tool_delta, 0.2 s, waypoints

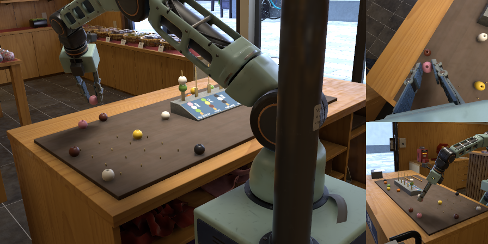R -300 345 1190, 3 88 48, 100 0 -6, 28. Base. Camera 468, -2 35 94, 100 5 0

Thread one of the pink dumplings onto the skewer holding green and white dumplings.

R529549496494501509493 B500500500
